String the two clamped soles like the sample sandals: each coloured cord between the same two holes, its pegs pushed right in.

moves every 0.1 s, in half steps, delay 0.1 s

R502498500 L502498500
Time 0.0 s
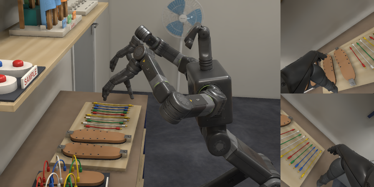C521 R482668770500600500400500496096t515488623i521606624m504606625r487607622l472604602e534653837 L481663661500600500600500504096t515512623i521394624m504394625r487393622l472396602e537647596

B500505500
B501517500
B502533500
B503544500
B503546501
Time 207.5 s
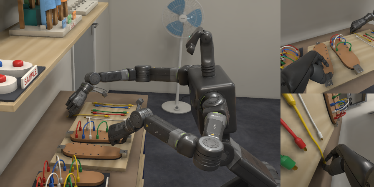C521 R415720734444583506490500401003t516535624i516560625m506544567r490542559l479540554e511679790 L483703635505588547599500489010t515471624i515436625m507456574r490459566l479461560e564672558

Rt500497500i500501500m500500502r500500502l500500502
Rm500498504r500498503l500500503
R504500501501500504500i499500500m500499504r500498504l500500503
R506504501502500512500i499501500m500499504r500498503e508500513
R506508501502500518500r500500502l500500502
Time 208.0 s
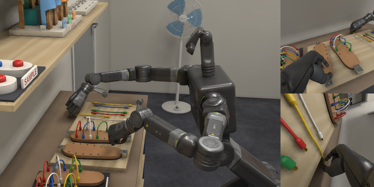C521 R415720733442581506490501401006t515531624i515562625m507543570r490540563l478540557e511679791 L483703635505588547599500489010t515471624i515436625m507456574r490459566l479461560e564672558

R506508501501500520500m500500502r500500502
R506510501502500516500m500501502r500500502
Rr500500502
Rt499500500l501499501
hold
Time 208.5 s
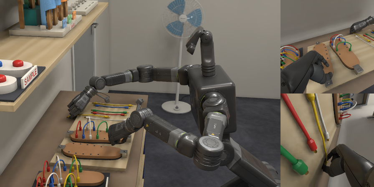C521 R416722734433574508489501401007t515531624i515563625m507543574r490540566l478540558e514681795 L483703635505588547599500489010t515471624i515436625m507456574r490459566l479461560e564672558

hold
hold
hold
hold
Rt500504500i500496500
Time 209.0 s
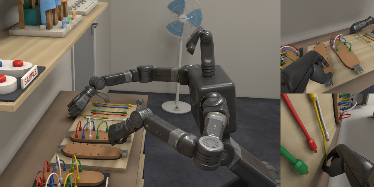C521 R416722734433574508489501401007t515531624i515563625m507543574r490540566l479539559e514681795 L483703635505588547599500489010t515471624i515436625m507456574r490459566l479461560e564672558

hold
Rt500504500i500496500
Rt500504500i500495500
Rt500501500i500498500
Rt501506498i501493498m500500499r500501499l500500499
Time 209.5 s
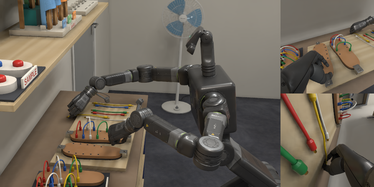C521 R416722734433574508489501401002t515535625i516559626m507543574r490540566l479539559e514681795 L483703635505588547599500489010t515471624i515436625m507456574r490459566l479461560e564672558

Rt501511496i502489496m500500497r500500497l500500497
hold
Rt501506498i501494498m500500497r500500497
Rm500500497r500500497l501501498
Rm500500497l501501498
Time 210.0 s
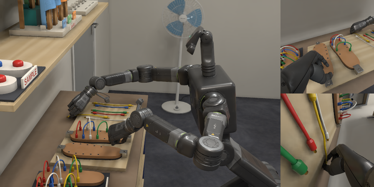C521 R416722734433574508489501401000t515536624i516558625m507544570r490540563l479539556e514681795 L483703635505588547599500489010t515471624i515436625m507456574r490459566l479461560e564672558

Rm500500497r500500497l501501498
Rm500500497l500500498
hold
R504490501496502499500t500506498m500500497r500501498l500501498
R508476499491508495500
R512458500487514492500
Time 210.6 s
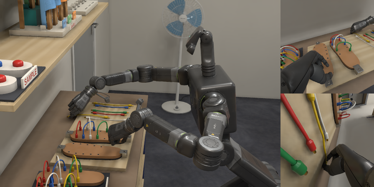C521 R416721734433574507488499401001t515535624i516558625m507544565r490540559l479541553e514681795 L483703635505588547599500489010t515471624i515436625m507456574r490459566l479461560e564672558

R514448500485518490500m500501500r500502499
R516444500482520487500
R516442498480522485500e503470510
R519442496480524485500
R521446493480524483500
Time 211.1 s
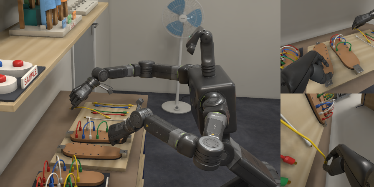C521 R420708733443582506470486406001t515535624i516558625m507545565r490542557l479541552e516675798 L483703635505588547599500489010t515471624i515436625m507456574r490459566l479461560e564672558

R524452489478524483500
R524458487478524485500
R526466483478524485500
R529472480478524485500
R531476478478524485500
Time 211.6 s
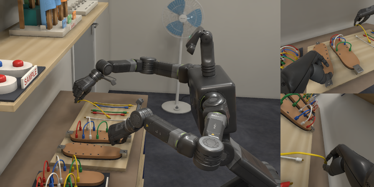C521 R426698729456590500448474419001t515535624i516558625m507545565r490542557l479541552e517670800 L483703635505588547599500489010t515471624i515436625m507456574r490459566l479461560e564672558

R529478478478524485500
R529478478478524483500
R529476478480524483500
R531476478480524485500
R531476478478524485500e500490500
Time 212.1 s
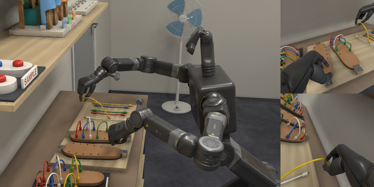C521 R434692723468594491428469438001t515535624i516558625m507545565r490542557l479541552e517669801 L483703635505588547599500489010t515471624i515436625m507456574r490459566l479461560e564672558

R529480478478524485500
R530480476478524485500
R528484470478524483500
R525486465478524483500
R524490459478524485500
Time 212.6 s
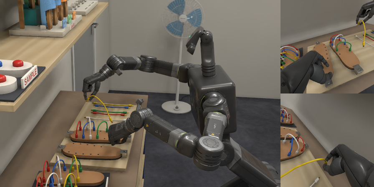C521 R442688715477595477413470462001t515535624i516558625m507545565r490542557l479541552e517668800 L483703635505588547599500489010t515471624i515436625m507456574r490459566l479461560e564672558

R522494457480524485500
R522498455480524485500
R521498452478524485500
R521498452478524485500e480502469
R523498451478524483500t502506498i501495498
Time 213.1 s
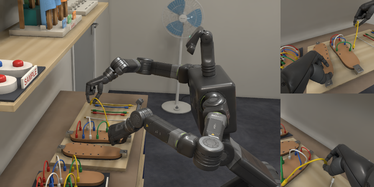C521 R447687702483592463404477487001t514535624i516558625m507545565r490542557l479541552e512669794 L483703635505588547599500489010t515471624i515436625m507456574r490459566l479461560e564672558

R521498450478524485500
R521498450478524485500
R521502452480522485500
R522504455480522485500
R526514459482520487500
